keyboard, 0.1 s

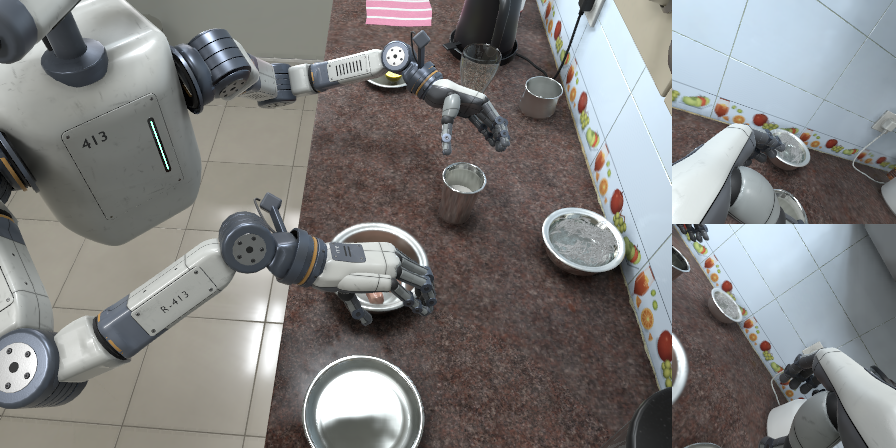R 76 598 334, 43 88 -22, 89 -38 24, 65, tips 15 7 124, 21 86 125, 4 87 126, -13 88 122, -26 84 111. L 251 636 680, 14 42 -90, -99 3 -13, 89, tips 15 5 125, 21 -99 125, 4 -99 126, -12 -100 122, -27 -97 106. Camera 804, 0 79 62, 100 0 0

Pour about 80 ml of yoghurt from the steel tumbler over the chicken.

R> r3 s3 x1 L> a4 f16 w12 e1
